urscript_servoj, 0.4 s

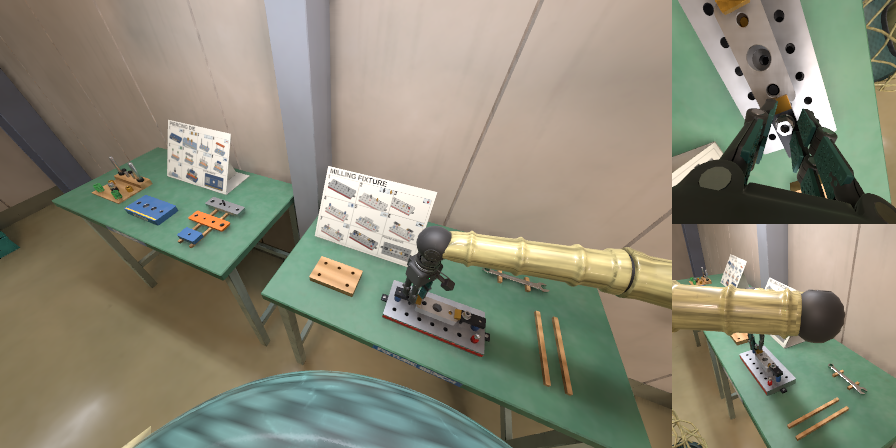R joints 85 46 76 123 -103 -77 38, 581 -121 949, 0 0 -100, -66 75 -1, 28. Torso joints 791. Base. Camera 130 19 1643, 69 17 -70, 24 -97 0
servoj([1.4808, 0.8010, 1.3254, 2.1463, -1.8025, -1.3506, 0.6592])
rq_move(190)
set_torso([0.791])
set_base([0.000, 0.000, 0.0000])

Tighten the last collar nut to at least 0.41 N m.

servoj([1.5209, 0.7940, 1.2783, 2.1440, -1.7860, -1.3162, -0.1707])
